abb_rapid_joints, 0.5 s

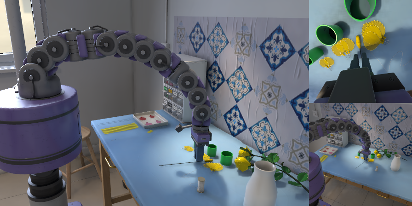R joints 19 28 6 11 -2 17 -15, 606 -301 26, 0 0 -100, -27 -96 0, 13. Torso joints 133. Base. Camera 28 -1124 601, 39 86 -32, 91 -41 0
MoveAbsJ [18.8,28.2,6.4,10.7,-1.7,17.3,-14.9], vmax, fine, tool0;
g_MoveTo 13.0;
Set_torso [133.0];
Set_base [0.0,0.0,0.0];

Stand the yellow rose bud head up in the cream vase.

MoveAbsJ [18.9,28.7,6.3,10.5,-1.2,17.1,-15.2], vmax, fine, tool0;
Set_base [0.0,-0.1,0.0];
